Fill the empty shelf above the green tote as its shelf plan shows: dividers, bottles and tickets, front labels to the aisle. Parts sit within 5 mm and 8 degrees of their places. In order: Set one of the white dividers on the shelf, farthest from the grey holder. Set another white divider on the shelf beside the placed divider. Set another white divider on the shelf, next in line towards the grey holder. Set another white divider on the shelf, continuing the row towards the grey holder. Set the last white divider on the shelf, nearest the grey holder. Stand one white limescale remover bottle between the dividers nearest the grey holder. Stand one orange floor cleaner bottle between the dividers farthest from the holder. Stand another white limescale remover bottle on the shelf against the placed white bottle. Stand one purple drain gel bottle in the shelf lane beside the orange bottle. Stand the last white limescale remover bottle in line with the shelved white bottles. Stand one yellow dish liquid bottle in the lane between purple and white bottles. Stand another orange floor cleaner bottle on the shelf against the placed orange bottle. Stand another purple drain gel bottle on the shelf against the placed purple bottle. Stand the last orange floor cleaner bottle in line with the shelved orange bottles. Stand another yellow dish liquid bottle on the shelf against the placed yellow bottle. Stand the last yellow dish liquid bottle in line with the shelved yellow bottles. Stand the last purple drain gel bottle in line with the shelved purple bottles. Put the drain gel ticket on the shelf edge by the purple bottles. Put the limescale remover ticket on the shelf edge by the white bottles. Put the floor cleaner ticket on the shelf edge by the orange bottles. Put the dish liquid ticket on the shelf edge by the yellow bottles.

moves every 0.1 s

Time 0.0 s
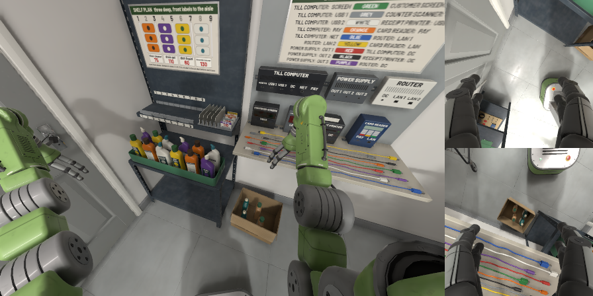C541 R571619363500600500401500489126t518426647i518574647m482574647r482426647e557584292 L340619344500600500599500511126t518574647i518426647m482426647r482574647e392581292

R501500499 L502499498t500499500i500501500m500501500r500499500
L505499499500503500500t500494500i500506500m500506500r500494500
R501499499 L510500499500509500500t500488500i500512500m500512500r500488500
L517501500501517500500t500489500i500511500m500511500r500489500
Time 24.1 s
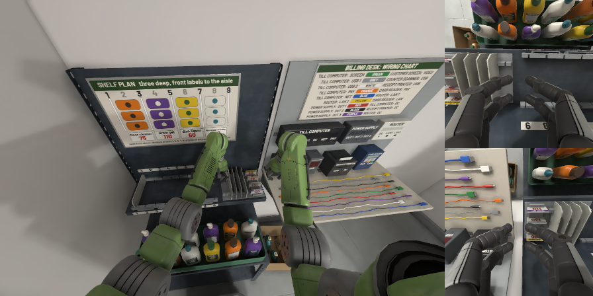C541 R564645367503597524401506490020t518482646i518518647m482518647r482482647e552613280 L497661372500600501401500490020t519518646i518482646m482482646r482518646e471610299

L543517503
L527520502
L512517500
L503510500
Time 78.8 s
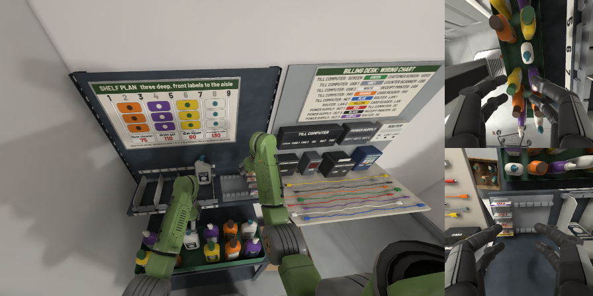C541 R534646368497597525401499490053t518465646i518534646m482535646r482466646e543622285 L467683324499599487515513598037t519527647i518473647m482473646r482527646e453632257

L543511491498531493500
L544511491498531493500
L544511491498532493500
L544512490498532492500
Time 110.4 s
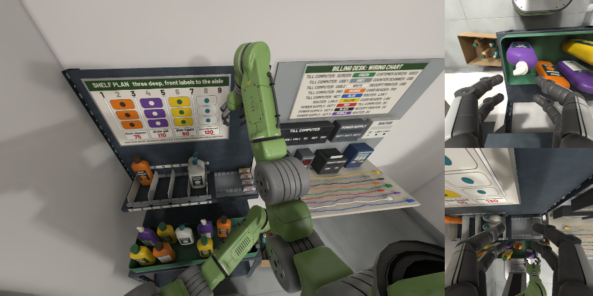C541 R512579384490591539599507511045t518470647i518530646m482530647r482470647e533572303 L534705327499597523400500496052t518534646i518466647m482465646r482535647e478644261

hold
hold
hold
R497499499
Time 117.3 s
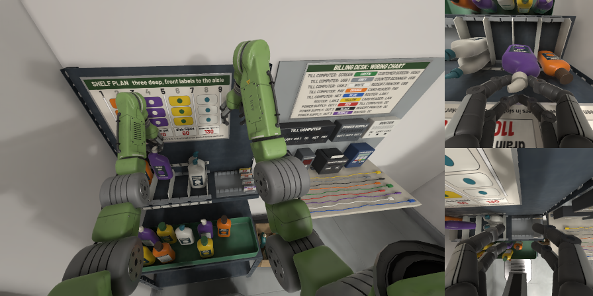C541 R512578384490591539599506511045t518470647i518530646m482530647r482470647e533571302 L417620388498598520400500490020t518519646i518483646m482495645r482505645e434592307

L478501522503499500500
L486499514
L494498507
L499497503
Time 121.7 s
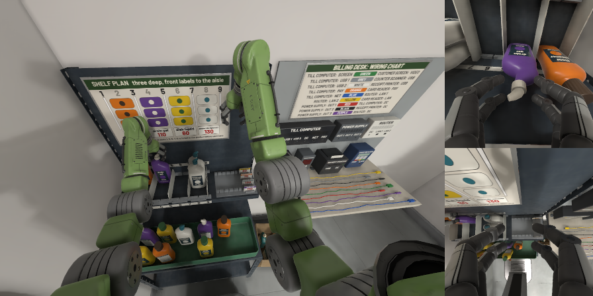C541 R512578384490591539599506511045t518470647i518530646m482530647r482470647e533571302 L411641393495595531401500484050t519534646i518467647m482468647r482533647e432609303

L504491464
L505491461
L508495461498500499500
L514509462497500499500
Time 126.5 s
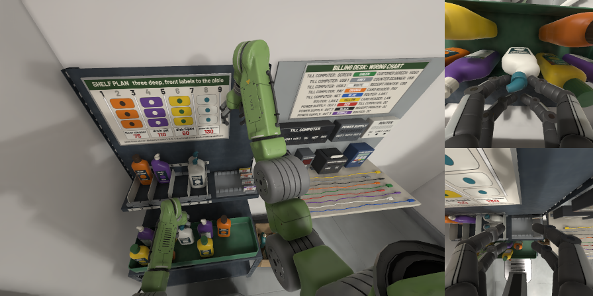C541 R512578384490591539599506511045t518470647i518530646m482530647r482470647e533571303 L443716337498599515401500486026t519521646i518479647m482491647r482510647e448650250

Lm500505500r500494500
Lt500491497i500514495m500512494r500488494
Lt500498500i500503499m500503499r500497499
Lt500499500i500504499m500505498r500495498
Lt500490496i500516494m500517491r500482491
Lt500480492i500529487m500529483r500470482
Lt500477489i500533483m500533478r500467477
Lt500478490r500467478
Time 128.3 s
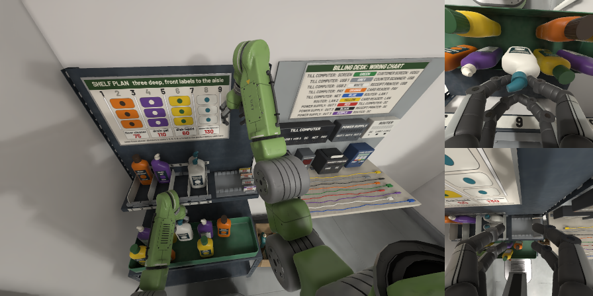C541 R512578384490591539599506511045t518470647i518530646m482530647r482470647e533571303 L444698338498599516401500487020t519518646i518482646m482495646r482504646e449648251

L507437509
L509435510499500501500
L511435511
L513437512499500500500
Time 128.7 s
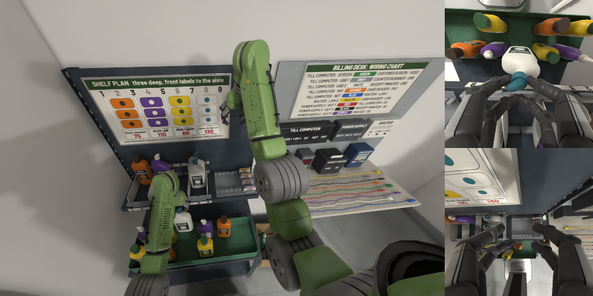C541 R512578384490591539599506511045t518470647i518530646m482530647r482470647e533571303 L447673342497599516401499487020t519518646i518482646m482495646r482504646e449642261

L516437512499499499500
L518437512
L518437514499498500500
L518438516499498500500
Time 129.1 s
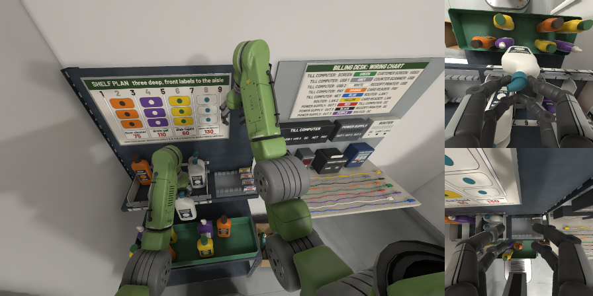C541 R512578384490591539599506511045t518470647i518530646m482530647r482470647e533571302 L454648348497599515401500486020t519518646i518482646m482495646r482504646e451624271

L518440518
L518444521500500499500
L515454527
L513465531500501499500
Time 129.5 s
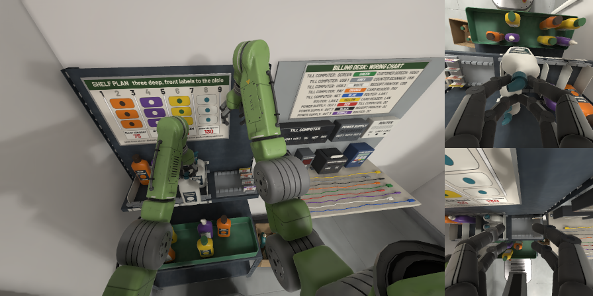C541 R512578384490591539599506511045t518470647i518530646m482530647r482470647e532571303 L461626358498599514401500485020t519518646i518482646m482495646r482504646e454602282

L510477532500502500500
L508487530501503500500
L505495525502503500500
L503500519
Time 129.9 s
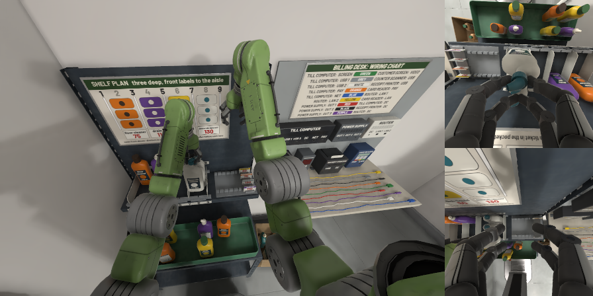C541 R512578384490591539599506511045t518470647i518530646m482530647r482470647e532571302 L464620370498599514401500488020t519518646i518482646m482495646r482504646e457595293

L502501510502501500500
L500500503
hold
L499498497
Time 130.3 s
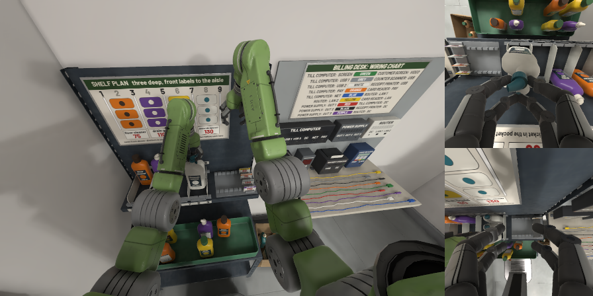C541 R512578384490591539599506511045t518470647i518530646m482530647r482470647e533571302 L465621374498599516401500489020t519518646i518482646m482495646r482504646e457596296

hold
hold
hold
hold
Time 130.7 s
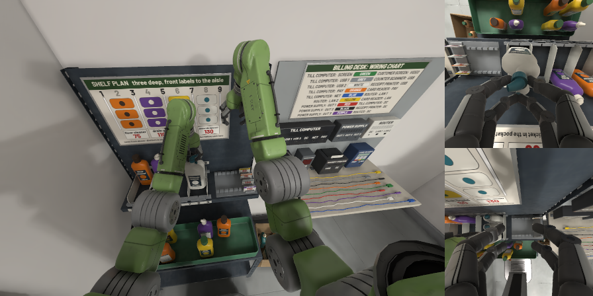C541 R512578384490591539599506511045t518470647i518530646m482530647r482470647e533571302 L464621374498599516401500489020t519518646i518482646m482495646r482504646e457596296

hold
L500498496
hold
hold
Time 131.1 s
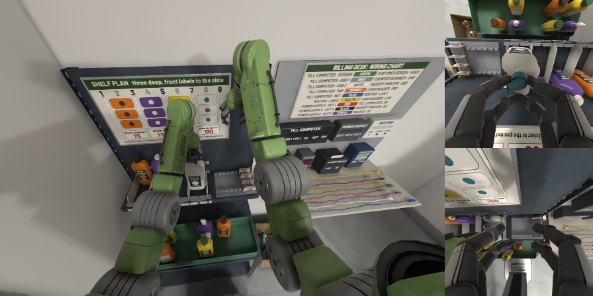C541 R512578384490591539599506511045t518470647i518530646m482530647r482470647e533571302 L464622373498599516401500489020t519518646i518482646m482495646r482504646e457597296

hold
hold
L500505499
L500514499500499500500e500510499
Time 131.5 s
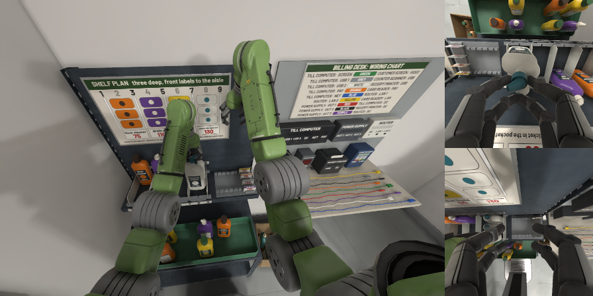C541 R512578384490591539599506511045t518470647i518530646m482530647r482470647e533571302 L464622374498599516401500489020t519518646i518482646m482495646r482504646e457597296

L499521500501498500500e499513496
L499523500502498500500
L500524500501498500500
L500524500501498500500
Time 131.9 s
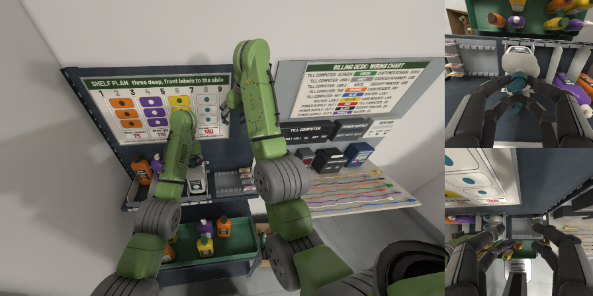C541 R512578384490591539599506511045t518470647i518530646m482530647r482470647e533570302 L464633375498598517401500486020t519518646i518482646m482495646r482504646e457604294

L500521500
L500517498
L500511498
L500506498
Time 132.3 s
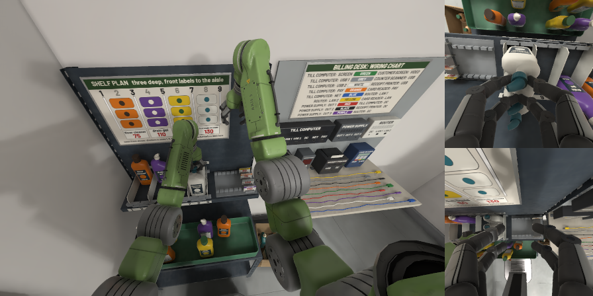C541 R512578384490591539599506511045t518470647i518530646m482530647r482470647e533571302 L464641375498598518401500485020t519518646i518482646m482495646r482504646e457610293

L500501498
hold
hold
L500499498
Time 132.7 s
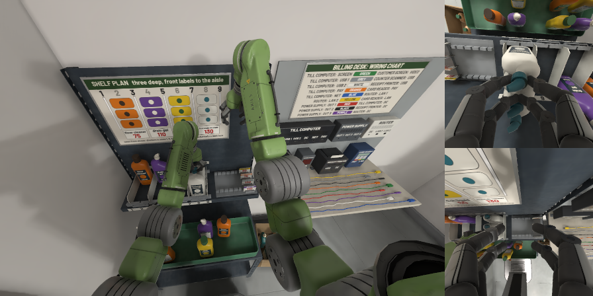C541 R512578384490591539599506511045t518470647i518530646m482530647r482470647e532571302 L464642375498598518401500485020t519518646i518482646m482495646r482504646e457611293

L500501498t500483493i500525489m500526485r500474485
L500500498t500494498i500509497m500509496r500491496
Lt500501500i500499500m500499500r500501500
Lt500501500i500499500m500499500
Lt500502500i500499500m500499500r500501500
Lt500502500i500499500m500498500r500501500
Lt500506500i500495500m500494500r500506500
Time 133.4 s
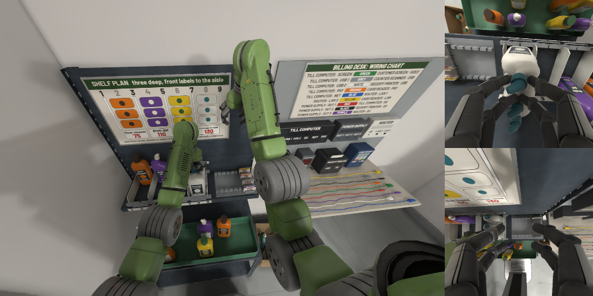C541 R512578384490591539599506511045t518470647i518530646m482530647r482470647e532571302 L464642375498598518401500485026t519521646i518479647m482492647r482507647e457611293

Lt500511501i500488500m500482500r500517500
Lt500511501m500480500r500522500
Lt500506501i500494500
Lt500501500i500499500
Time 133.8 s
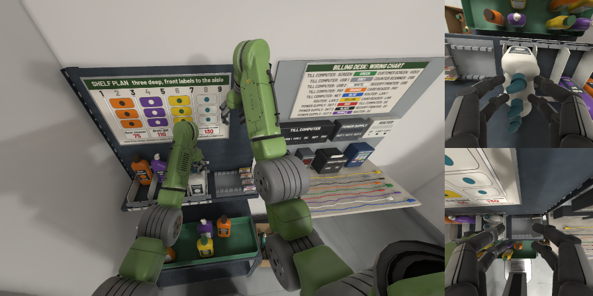C541 R512578384490591539599506511045t518470647i518530646m482530647r482470647e532571302 L464642375498598518401500485048t519533647i518469647m482473647r482526647e457611293

L500498497t500498500i500501500
L501497488t500497500
L502496478t500498500i500501500m500499500
L503494468
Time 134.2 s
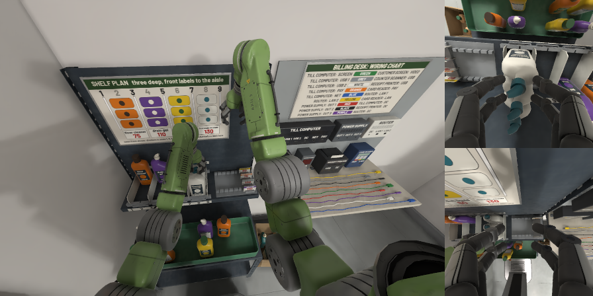C541 R512578384490591539599506511045t518470647i518530646m482530647r482470647e532571302 L464641372498598518401500485045t519530647i518469647m482471647r482530647e457612289

L504491462
L504494460
L505501462
L507519462
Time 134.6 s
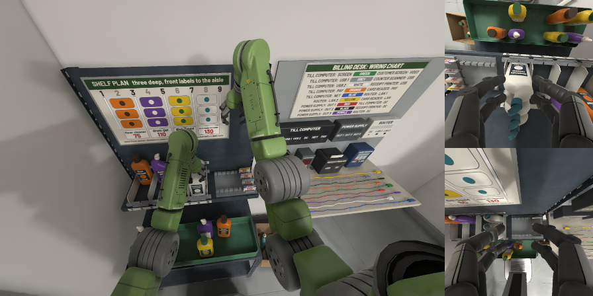C541 R512577384490591539599506511045t518470647i518530646m482530647r482470647e532571303 L466639356498598519401501485044t519530647i518470647m482470647r482530647e456615277

L508537461500501501500
L508549461
L509554462500502500500
L509556463501502500500
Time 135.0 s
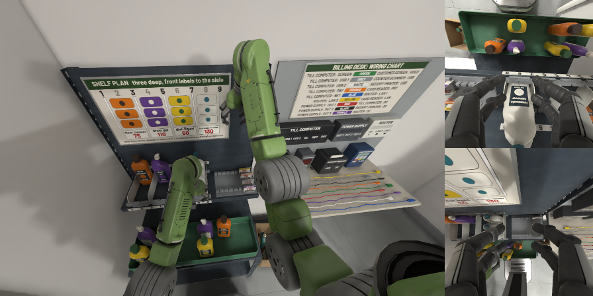C541 R512578384490591539599506511045t518470647i518530646m482530647r482470647e532571303 L470658340497598520401500487044t519530647i518470647m482470647r482530647e455631260

L509556464
L509556465501501500500
L508556465502502500500
L508556467
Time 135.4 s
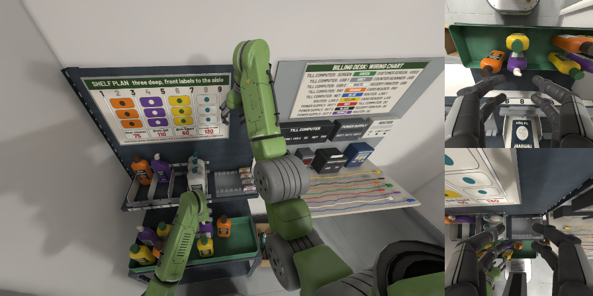C541 R512578384490591539599506511045t518470647i518530646m482530647r482470647e532571303 L473682326497597522401500489044t519530647i518470647m482470647r482530647e451644242

L507554470502501500500
L505547478
L504537486
L502523493
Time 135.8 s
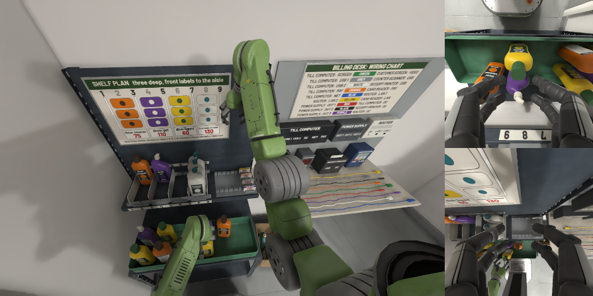C541 R512577385490591539599506511045t518470647i518530646m482530647r482470647e533571303 L476702317497597524401500490044t519530647i518470647m482470647r482530647e447648232

L501513497
L500505499
hold
L500499499501501500500
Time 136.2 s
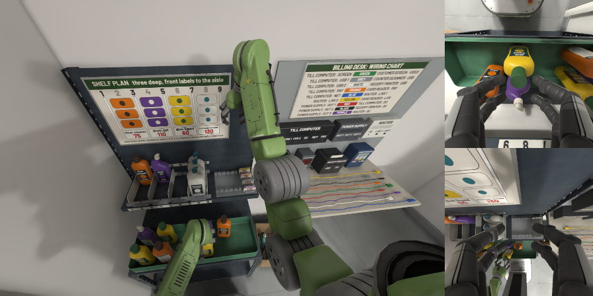C541 R512578385490591539599506511045t518470647i518530646m482530647r482470647e532571303 L476705316497597524401500490044t519530647i518470647m482470647r482530647e447648230

hold
hold
hold
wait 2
L500499500
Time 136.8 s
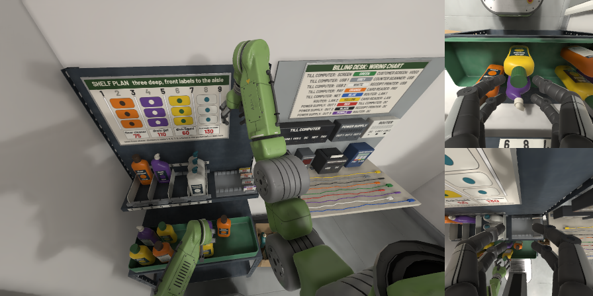C541 R512578385490591539599506511045t518470647i518530646m482530647r482470647e532571303 L476705316498597524400500491044t519530647i518470647m482470647r482530647e447648230

Le501484503
L500500500
hold
hold
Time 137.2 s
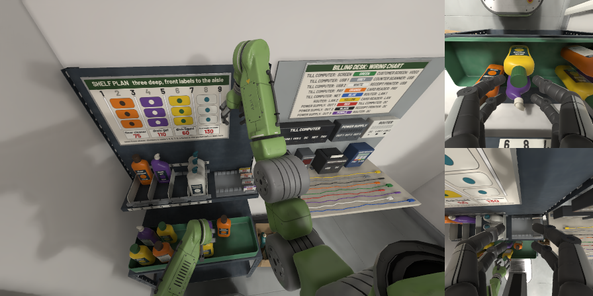C541 R512578385490591539599506511045t518470647i518530646m482530647r482470647e532571303 L476705317498597524400500491044t519530647i518470647m482470647r482530647e447648230

Le501484502
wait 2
L500507499t500494500i500505500m500505500r500494500
L500516500500499500500
L500521500t500494500i500505500m500505500r500494500
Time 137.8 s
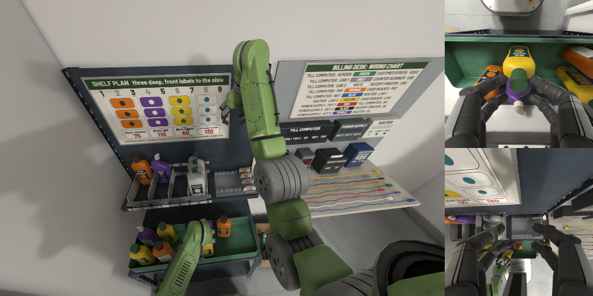C541 R512578385490591539599506511045t518470647i518530646m482530647r482470647e532571303 L476710317497597524401500490035t519525647i518474647m482474647r482525647e447649231

L500521499t500494500i500505500m500505500r500494500
L500517500t500494500i500505500m500505500r500494500
L501511499t500494500i500505500m500505500r500494500
L500505499t500494500i500505500m500505500r500494500
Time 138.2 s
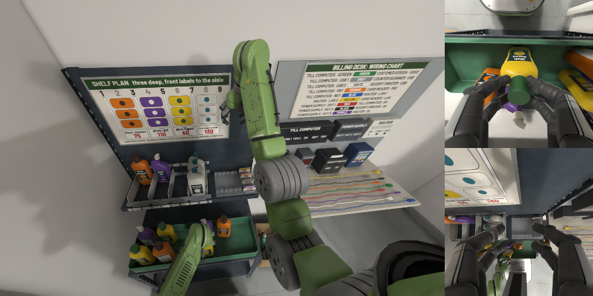C541 R512578385490591539599506511045t518470647i518530646m482530647r482470647e532571303 L476716317497597524401500490022t519517647i518479647m482480647r482519647e447650231

Lt500494500i500505500m500505500r500494500
Lt500499500i500505500m500505500r500494500
Li500505500m500505500r500494500
Li500501500m500503500r500498499
Lt500488496i500512495m500512495r500486494
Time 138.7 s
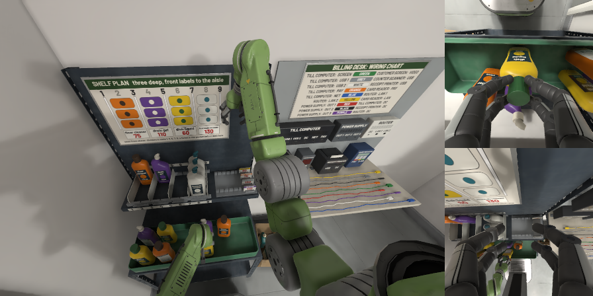C541 R512578385490591539599506511045t518470647i518530646m482530647r482470647e532571303 L476716317497597524401500490017t519516647i518483647m482484647r482514648e447650231

Lt500481492i500522490m500521490r500477488
L500498499t500481492i500524489m500523489r500475488
L500489499t499484492
L500478500500500500500t499484492i500526487m500523488r500476487
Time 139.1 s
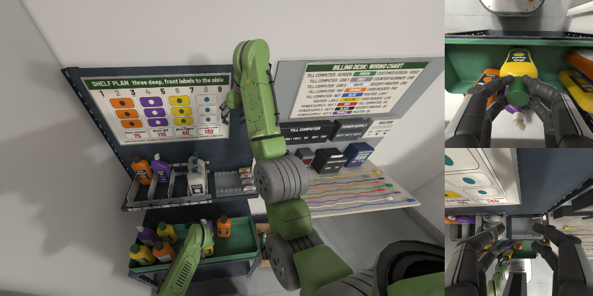C541 R512578385490591539599506511045t518470647i518530646m482530647r482470647e532571303 L476715317498597524401500490010t519511646i518484646m482487646r482511646e447650231

L498465502499500500500t499483491i500529485m500526486r500474485
L496453504497501501500t499481490i500531483m500529484r500471483
L490443510495502502500t499480489i500533481m500530483r500470482
L486440515493502502500
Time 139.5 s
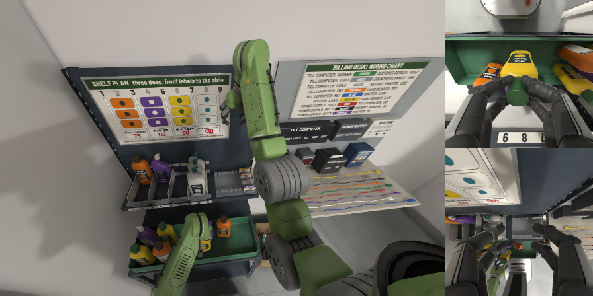C541 R512577384490591539599506511045t518470647i518530646m482530647r482470647e533571303 L474698319497598520400499492009t520510646i518485646m482487646r482510646e449647234

L482439521491503502500
L480441524491503503500
L479441528492503503500
L480443530493502503500
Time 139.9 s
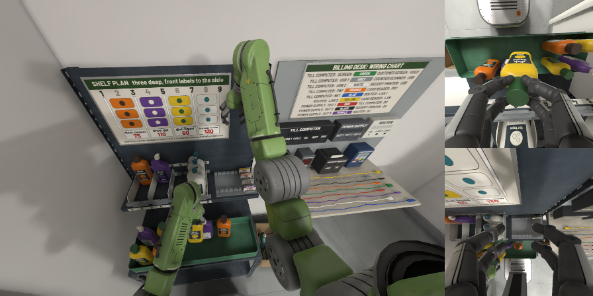C541 R512578384490591539599506511045t518470647i518530646m482530647r482470647e532571303 L465674328495600509400495496008t520510645i518485646m482487645r482510645e453638252

L480444532494502502500
L480445533495502502500
L480446533496501501500
L480446533497501501500
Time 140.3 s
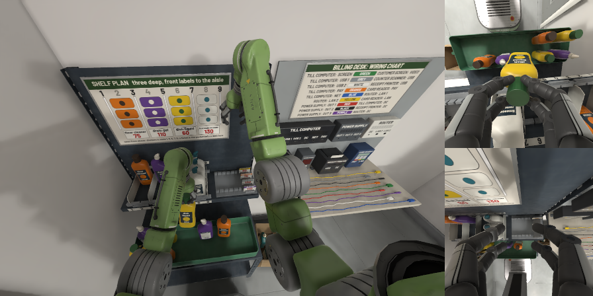C541 R512578384490591539599506511045t518470647i518530646m482530647r482470647e533571303 L457652342493600501400493499008t520510645i518486646m482487645r482510645e453617270

L480446533498501501500
L480447533498500501500
L480448535
L480452537500499500500
